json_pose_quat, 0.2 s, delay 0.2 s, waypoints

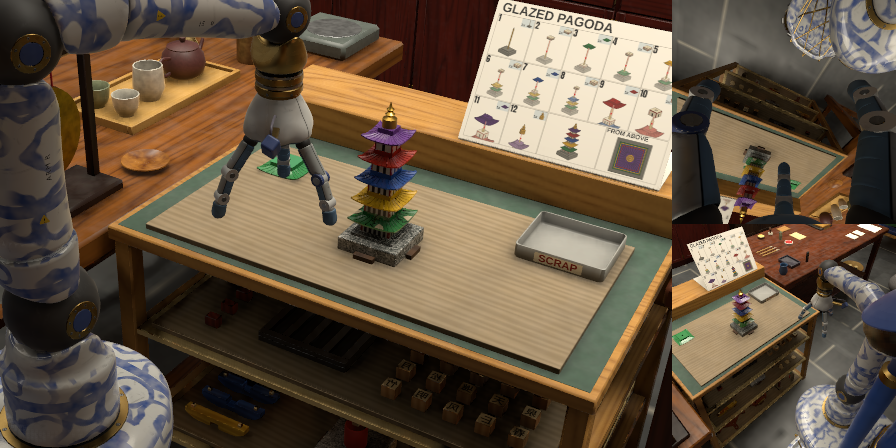R 349 -121 1145, 0 0 -100, 0 100 0, 142, tips 0 -82 147, 71 41 147, -71 41 147. Base. Camera -598 -801 1777, 74 46 -50, 55 -84 4
{"arm": {"position": [0.349, -0.121, 1.145], "rotation": [0.000, 0.000, 1.000, 0.000], "gripper": 0.142, "thumb": [0.000, -0.082, 0.147], "index": [0.071, 0.041, 0.147], "middle": [-0.071, 0.041, 0.147]}, "base": [0.000, 0.000, 0.000]}

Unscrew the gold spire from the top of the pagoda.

{"arm": {"position": [0.349, -0.121, 1.144]}, "base": [0.088, -0.010, 0.015]}
